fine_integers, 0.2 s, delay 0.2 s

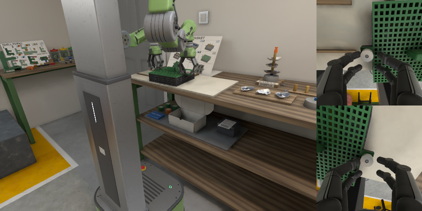R 458 -30 888, 0 0 -100, 32 -95 0, 37, tips 18 -27 147, 18 26 146, -18 26 146, -18 -26 146. L 447 240 889, 0 0 -100, -2 -100 0, 37, tips 19 26 146, 18 -27 147, -18 -25 146, -18 25 146. Base. Camera -502 -716 1180, 65 65 -40, 69 -72 -6
45811,-2974,88809,30947,5163,-10,3677,1838,-2683,14675,1842,2594,14633,-1842,2561,14622,-1842,-2619,14644,44724,23965,88901,31391,-339,-38,3694,1890,2595,14613,1842,-2699,14668,-1842,-2541,14636,-1842,2545,14636,0,0,0

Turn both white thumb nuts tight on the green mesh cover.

45688,-2769,88763,30968,5021,-26,2581,1836,-2569,14664,1842,1471,14632,-1842,1438,14621,-1842,-1385,14643,44700,24224,88956,31389,-379,-47,2662,1890,1450,14611,1842,-2683,14568,-1842,-1417,14636,-1842,1423,14636,-9,-3,-1
